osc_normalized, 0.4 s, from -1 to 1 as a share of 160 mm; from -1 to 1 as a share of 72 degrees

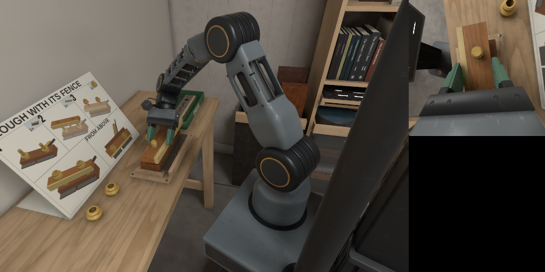R 470 21 100, -23 62 -75, 94 35 0, 56. Base. Camera -30 461 580, 47 -66 -59, -82 -57 -2

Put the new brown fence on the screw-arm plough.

[0.000, 0.000, 0.000, 0.000, 0.000, 0.000, -0.44, 0.000, 0.000, 0.000]
